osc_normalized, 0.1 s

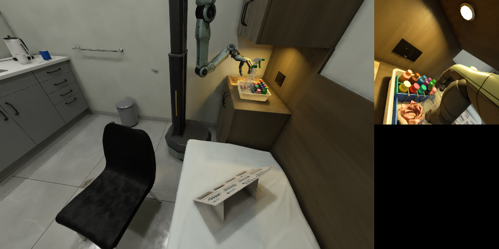R 487 65 987, 25 -34 -91, 73 -55 40, 66, tips 19 14 149, 27 99 150, 5 99 150, -16 100 145. Base. Camera 164 -1278 1375, -11 78 -62, 99 17 3

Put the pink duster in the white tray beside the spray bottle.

[-0.087, 0.046, 0.011, 0.024, -0.024, 0.019, -0.49, 0.000, -0.027, 0.000, 0.000, 0.021, 0.000, 0.000, 0.021, 0.000, 0.000, 0.021, 0.000, 0.000, 0.000, 0.000]
